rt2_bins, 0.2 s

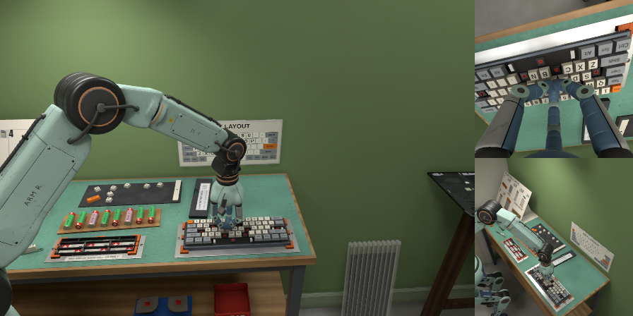R 387 -376 50, -1 0 -100, 51 86 0, 0, tips 0 -8 147, 7 4 147, -6 4 147. Base. Camera -372 -505 716, 86 11 -50, 14 -99 1

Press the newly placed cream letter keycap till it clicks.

0 138 147 147 128 128 133 198 128 117 129 139 134 129 117 134 129 128 128 128
